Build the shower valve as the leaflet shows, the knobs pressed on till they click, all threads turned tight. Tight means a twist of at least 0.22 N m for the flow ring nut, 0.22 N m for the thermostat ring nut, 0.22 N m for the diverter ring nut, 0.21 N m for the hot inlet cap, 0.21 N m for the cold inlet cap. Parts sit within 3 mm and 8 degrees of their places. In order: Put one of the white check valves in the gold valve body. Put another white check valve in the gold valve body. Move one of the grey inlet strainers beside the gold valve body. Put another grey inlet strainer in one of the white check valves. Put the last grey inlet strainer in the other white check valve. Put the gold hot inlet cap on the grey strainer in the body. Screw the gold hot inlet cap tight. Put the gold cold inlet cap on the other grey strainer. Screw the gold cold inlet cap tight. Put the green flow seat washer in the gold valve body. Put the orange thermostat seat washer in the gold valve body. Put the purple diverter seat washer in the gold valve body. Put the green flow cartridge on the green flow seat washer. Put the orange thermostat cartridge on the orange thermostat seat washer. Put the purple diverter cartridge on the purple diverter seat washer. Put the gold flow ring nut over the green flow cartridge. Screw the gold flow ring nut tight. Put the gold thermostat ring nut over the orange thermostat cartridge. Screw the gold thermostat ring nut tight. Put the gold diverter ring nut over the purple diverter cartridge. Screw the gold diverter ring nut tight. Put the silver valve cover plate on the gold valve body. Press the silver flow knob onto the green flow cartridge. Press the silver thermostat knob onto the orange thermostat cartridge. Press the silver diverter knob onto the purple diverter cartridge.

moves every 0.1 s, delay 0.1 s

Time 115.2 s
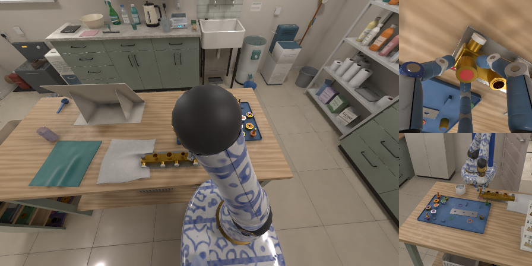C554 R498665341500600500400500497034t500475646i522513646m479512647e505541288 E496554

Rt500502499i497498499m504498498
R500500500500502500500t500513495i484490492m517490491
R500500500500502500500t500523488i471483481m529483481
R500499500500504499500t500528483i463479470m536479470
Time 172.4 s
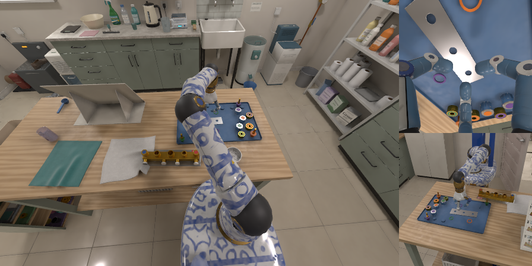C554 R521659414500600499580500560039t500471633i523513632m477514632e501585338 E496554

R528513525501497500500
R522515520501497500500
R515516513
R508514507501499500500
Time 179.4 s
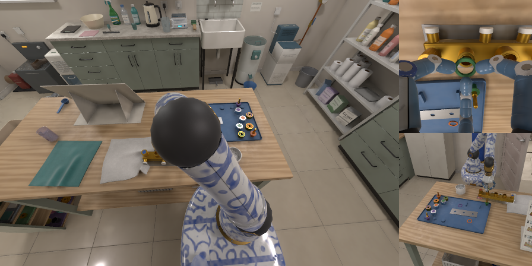C554 R485660343500600497414502551025t500476633i520512633m488508632e498544285 E496554

R500509500
R501506500
R501505500
R500504500
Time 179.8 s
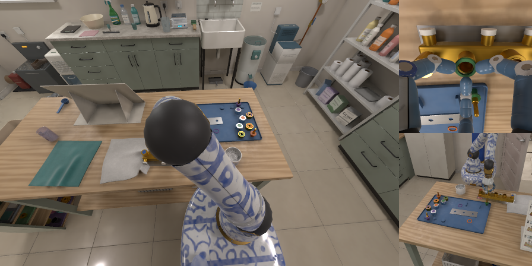C554 R485664343500600497414502551025t500476633i520512633m488508632e495546287 E496554

hold
R500502500i495494496m502500500
hold
hold
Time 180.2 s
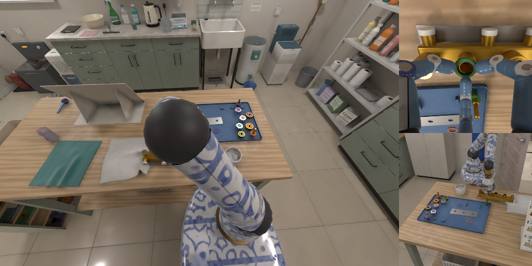C554 R485665343500600497414502551026t500476633i520512632m488508632e495547287 E496554

hold
R499500500
R498499500
R498500499
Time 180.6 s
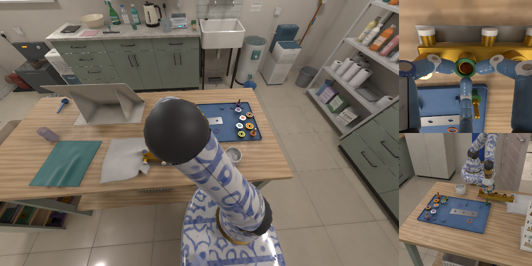C554 R484665343500600497414502551026t500476633i520512632m488508632e494547287 E496554

R499501499t500505497i496495497m500499499
R500502500t500504498i497496498m500499500
Rt500504497i496495497
Rt500505498i495494497m501498500
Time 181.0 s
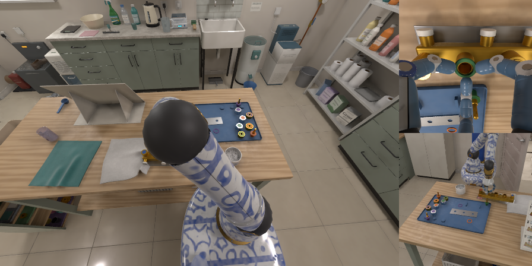C554 R484666343500600497414502551026t500476632i521512632m488509632e494547287 E496554

Rt500505497i494494496m502498499
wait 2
Rt500503499i497497499m501499500
R500501500500499500500t500500501i499500500m500500501
R500501500500498500500t500499500i501501500m499501500
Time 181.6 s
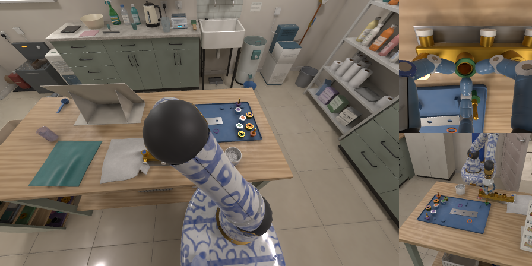C554 R484666343500600497414502550026t500476632i520512633m488508632e494547287 E496554

R500501500500498500500t500498500i502501500m498501500
R500500500500498500500t500497500i503501500m497501500
R501499500500498500500t500497500i503502500m497502500
R501493500t500493500i507504502m489506500
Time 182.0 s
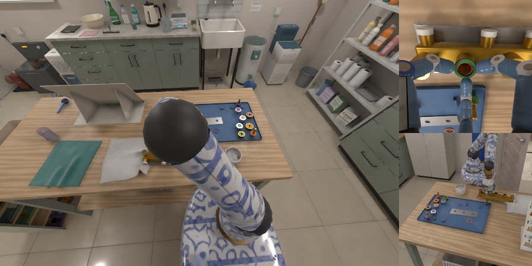C554 R484666343500600497412502548030t500474633i522513633m486509632e494547287 E496554

R500486501m488507500
R501480508t500496500i503502500m490505501
R503478519t500499500
R507484538
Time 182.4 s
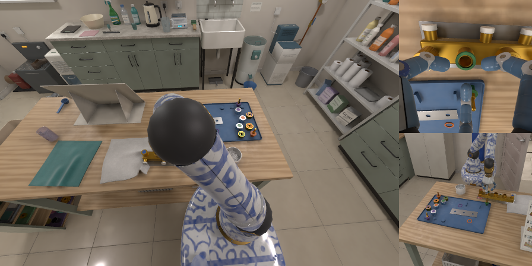C554 R484659346500600497412501547047t500467632i528516634m474516632e498545287 E496554

R510492554501500500500e488516531
R511497561m499500500e487522538
R511499561e491525541
R512501561e496527543
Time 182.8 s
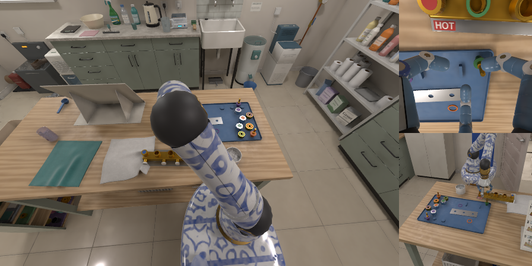C554 R488656366500600497412502547048t500468632i527516633m473516633e494551298 E496554

R512502561502501501500e500529544
R511504561e504532544
R511506561e509537546
R511510561e514542547
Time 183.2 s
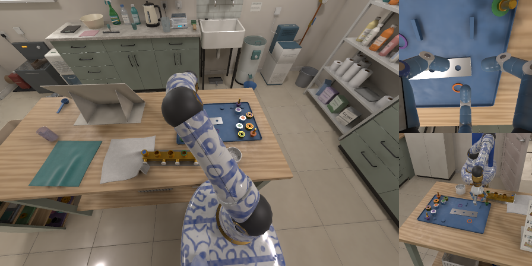C554 R494656396501600498412502548048t500468632i527516633m473516633e495569324 E496554

R510515558502500501500e519546545
R508521545
R506524530
R503521516
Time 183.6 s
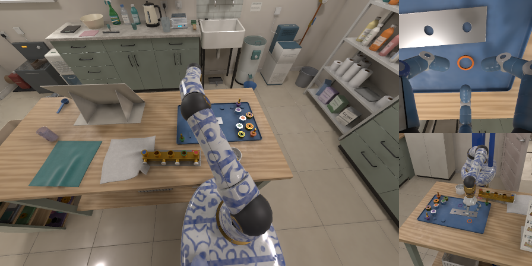C554 R499664418501600498412502548048t500468632i527516633m473516633e503589340 E496554

R500516507502500501500
R499509502
hold
hold
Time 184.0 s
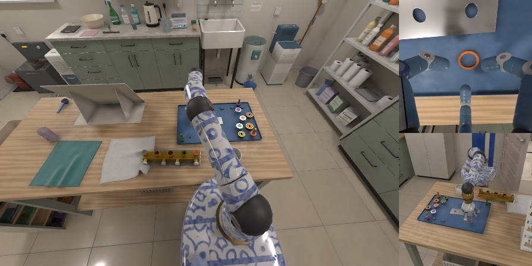C554 R499670421500600499412501548048t500468632i527516633m473516633e503591342 E496554

hold
R499505500
R498512501
R499516501
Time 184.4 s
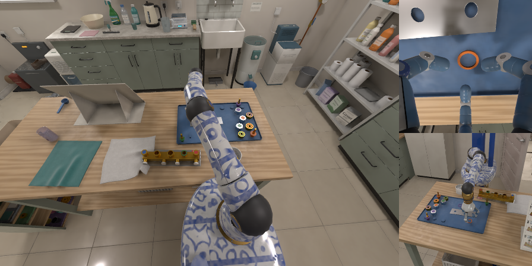C554 R499671421500600500412500548048t500468632i527516633m473516633e503593342 E496554

R499516500
R499513500
R500509500
R501506500
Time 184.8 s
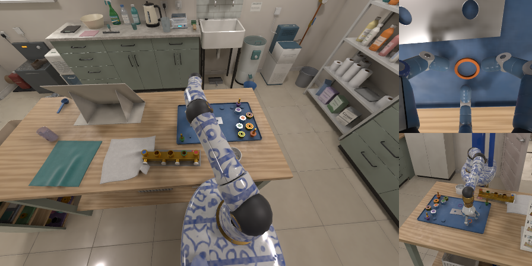C554 R498678422500600499412500548048t500468632i527516633m473516633e503596343 E496554

R500504500
hold
hold
Rt500503500i498498500m502499500
Rt500505500i496497500m504498500
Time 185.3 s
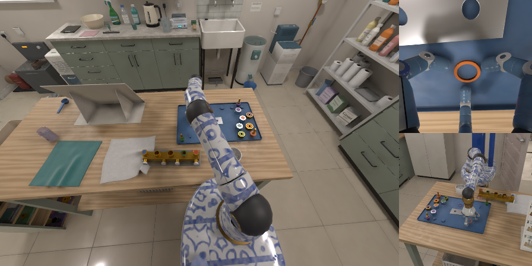C554 R498679422500600500412500548048t500468632i527516633m473516632e503596343 E496554

hold
Ri496498500m504498500
Rt500505501i496498501m504498501
Ri496498501
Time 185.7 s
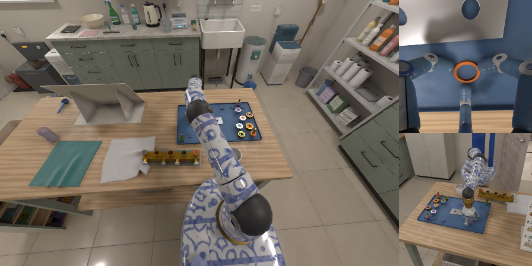C554 R498679422500600500412500548038t500473632i523513632m477513632e503596343 E496554

Ri496498500m504498500
Rt500499500i499499500m501500500
Rt500501498i497498498m503498498
Ri496497497m504497497
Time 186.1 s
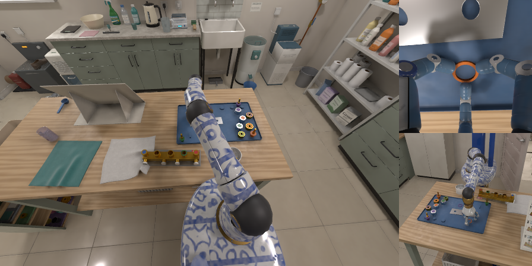C554 R498679422500600500412500548033t500475632i521512633m479512632e503596343 E496554

Rm504498498
R501500500t500502499i496498498
R501499500
R500497500
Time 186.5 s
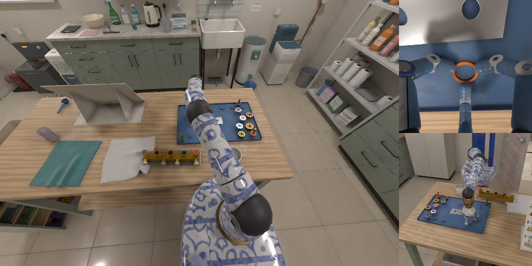C554 R498679422500600500412500548032t500475632i520511632m479512632e503596343 E496554

R500494500
R500490499t500503499m504498498
R500486498
R497479493
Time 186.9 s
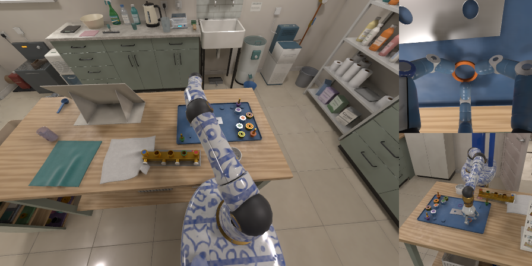C554 R498674421500600500412500548032t500475632i520512632m479512632e503593342 E496554

R494474486500501500500i496497498e488477485
R489473473
R485475460
R482480453
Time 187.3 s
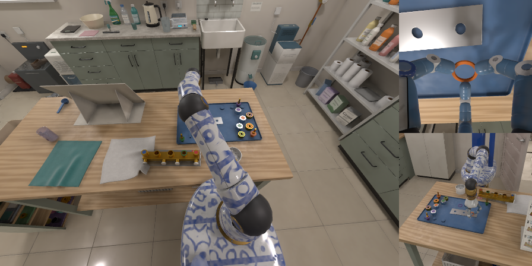C554 R495665412499600500413499549031t500475632i520511632m479511632e498583335 E496554

R481487450
R481492449499501499500
R481494448e486474459
R480496448
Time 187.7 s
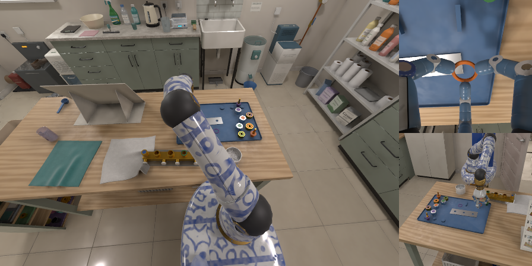C554 R486659390499600501413499549031t500475632i520511632m479511632e491566318 E496554

R479497449
R480498449
R481499448499501499500e498483463
R480499448e499486463
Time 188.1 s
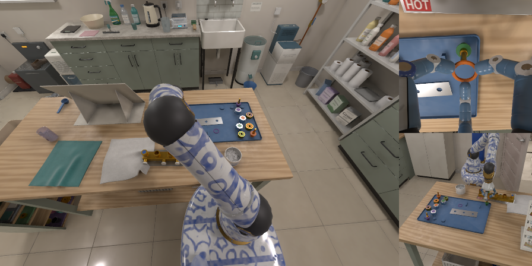C554 R476659365500600501413499550031t500475632i520511632m479511632e488554295 E496554

R480499450e502487466
R484499458i497497499m504497498e504490472
R488500467e503493479
R491500477
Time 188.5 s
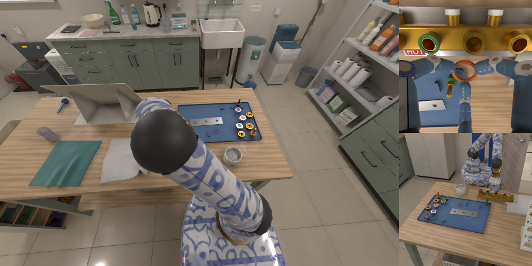C554 R470658348500600501414500550031t500475632i520511632m479511632e490549285 E496554

R494500485t500504499i496496498m505498498
R497500493
R499500498
hold
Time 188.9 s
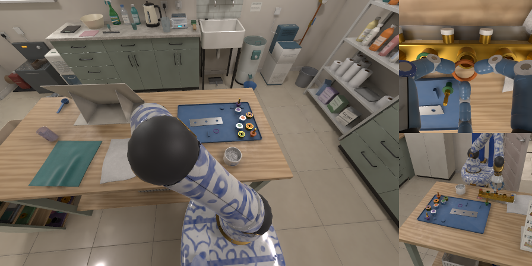C554 R467658342500600500414500550031t500476633i520511633m480511632e491548280 E496554

hold
R500503500499500501500
R499507500498501501500
R499510501
R499512501
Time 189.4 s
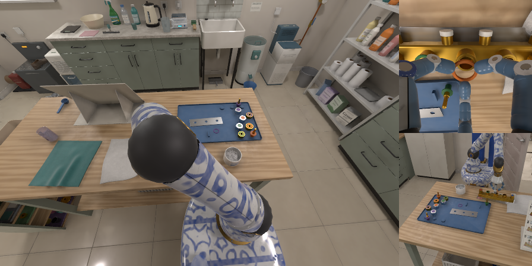C554 R467660342499600498414500551031t500476633i520511633m480511632e490549281 E496554

R499510500
R500507500
R501505500
R500503500
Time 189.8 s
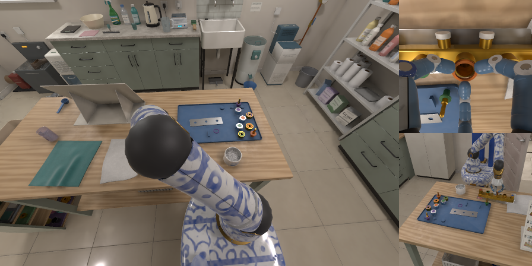C554 R467664342499600498414500551031t500476633i520511633m480511632e488550283 E496554

R500502500
R500502500
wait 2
Rt500502499i498498499m502499499
R500502500500501500500t500500501i499500500m501500500
R500502500500502500500t500499500i501501500m499501500
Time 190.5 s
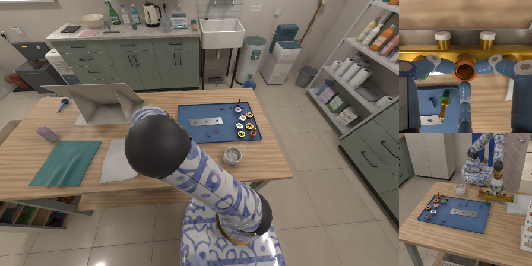C554 R467665342499600498414500551031t500476632i520511632m480511632e487551284 E496554

R500501500500502500500t500498500i502501500m498501500
R500501500500502500500t500497500i503502500m497501500
R500500500500502500500t500496500i503502500m497501500
R501494500t500493502i508505502m493504503
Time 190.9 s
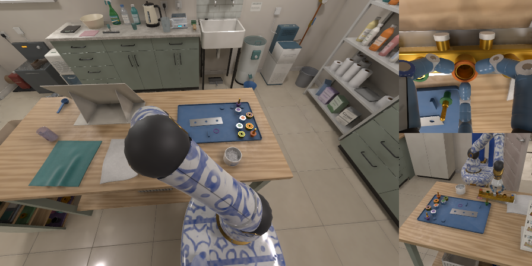C554 R467666342499600498415500553035t500474633i522512632m478512632e487551284 E496554

R502487501t500493502m494504503
R507485505500503500500m495504502
R516487511500506500500t500498501i502502501
R530492521500511500500e505498509
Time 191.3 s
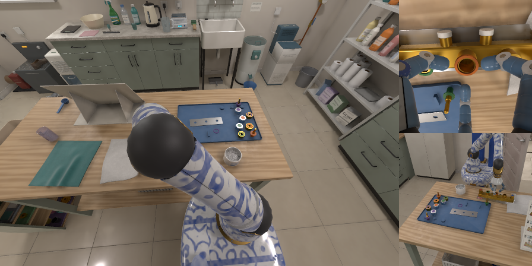C554 R468661343499600498417500556050t500466634i529516634m472516634e489549283 E496554

R543497530500515499500e503502517
R548500533500517499500e504504523
R549500534500517499500e504505525
R549501533501517499500e504507527
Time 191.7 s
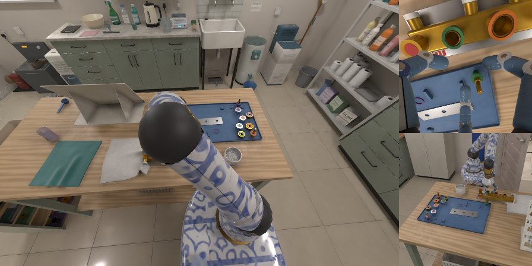C554 R485659354499600498430501572052t500466635i529517635m471517634e492549290 E496554

R548502533501518499500e504509529
R548502534501518499500e505511531
R548503533501517499500e506514533
R548506533501517500500e508516534
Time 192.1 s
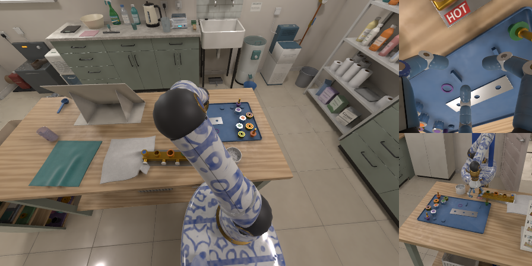C554 R510660371500600499455501590052t500466635i529517635m471517634e495555307 E496554

R546509531501517500500
R538513526501514499500
R527515518501511499500
R515515510501508500500
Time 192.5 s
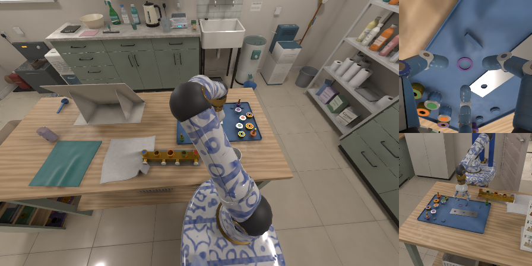C554 R528665383500600499478501597052t500466635i529517635m471517634e499562321 E496554

R507513504501505500500
R502508501
hold
hold
